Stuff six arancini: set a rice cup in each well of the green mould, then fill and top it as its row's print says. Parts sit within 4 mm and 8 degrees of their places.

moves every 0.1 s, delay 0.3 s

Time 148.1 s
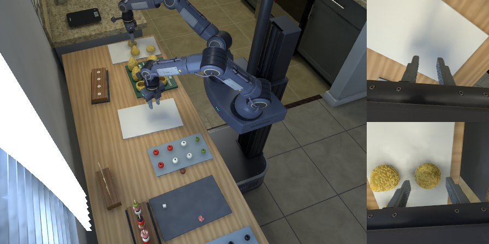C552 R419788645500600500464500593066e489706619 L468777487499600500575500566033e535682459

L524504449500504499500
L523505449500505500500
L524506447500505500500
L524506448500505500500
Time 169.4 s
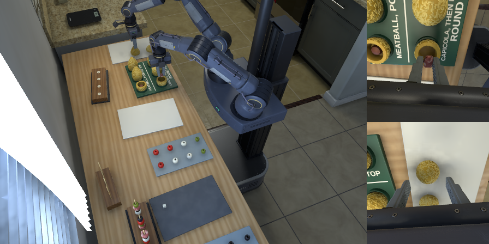C552 R426781623500600500464500593066e497690612 L471780552500600500595500531017e521695498

R502509499 L501505501
R502517499 L501510500
R502523500 L501512500
R501526500 L501511499
R501523500 L501508499
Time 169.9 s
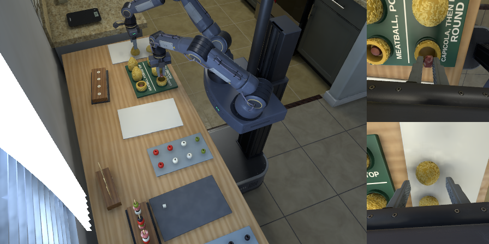C552 R426784623500600500464500593066e496692613 L471781553500600500595500531017e520696498

R501515499 L501506499500500501500
R501509499 L502505499
L502502500
hold
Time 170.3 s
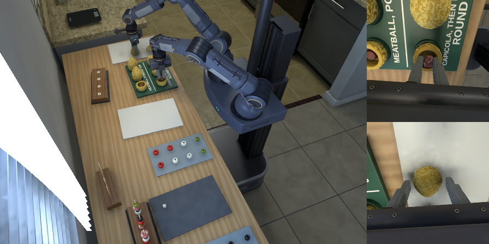C552 R426795623500600500464500593066e493696613 L471786553500600500595500531017e519697499

R501499499500500500487 L501499500500500500510
hold
R501500499
hold
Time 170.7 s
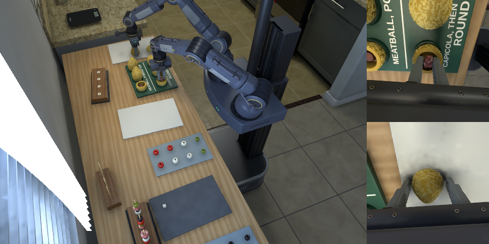C552 R426796623500600500464500593066e492696614 L471787553500600500595500531017e519697499

hold
hold
hold
hold
